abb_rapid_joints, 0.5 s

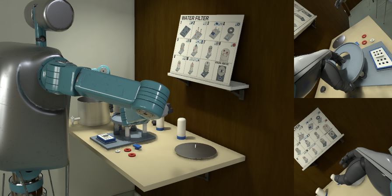R joints 91 59 -117 132 -32 -61 -162, 522 -144 253, 57 81 -14, 82 -58 -4, 36, tips 15 21 124, 23 72 125, 6 72 125. L joints 54 47 -39 89 81 -72 -37, 548 263 132, -1 3 -100, -49 87 3, 72, tips 15 -3 125, 24 -90 126, 7 -91 126. Torso joints 251. Base. Camera -273 -1287 618, 53 82 -23, 84 -54 1
T_ROB_R: MoveAbsJ [90.5,59.3,-117.4,131.7,-32.5,-61.0,-161.7], vmax, fine, tool0;
T_ROB_R: g_MoveTo 35.8;
T_ROB_R: Set_thumb [14.9,21.3,124.5];
T_ROB_R: Set_index [23.5,72.2,125.4];
T_ROB_R: Set_middle [6.2,72.0,125.2];
T_ROB_L: MoveAbsJ [54.2,47.2,-39.0,88.6,80.7,-72.5,-37.4], vmax, fine, tool0;
T_ROB_L: g_MoveTo 72.0;
T_ROB_L: Set_thumb [15.3,-3.4,124.6];
T_ROB_L: Set_index [24.0,-90.3,125.6];
T_ROB_L: Set_middle [6.7,-90.7,125.7];
Set_torso [251.3];
Set_base [0.0,0.0,0.0];

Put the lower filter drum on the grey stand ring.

T_ROB_R: g_MoveTo 36.1;
T_ROB_R: Set_thumb [15.3,21.8,124.4];
T_ROB_R: Set_index [23.4,72.2,125.4];
T_ROB_R: Set_middle [6.1,72.1,125.1];
T_ROB_L: MoveAbsJ [56.4,47.8,-38.3,90.3,81.2,-75.0,-34.8], vmax, fine, tool0;
T_ROB_L: g_MoveTo 72.4;
T_ROB_L: Set_index [23.9,-90.9,125.5];
T_ROB_L: Set_middle [6.6,-91.0,125.7];
Set_base [0.0,0.1,0.0];
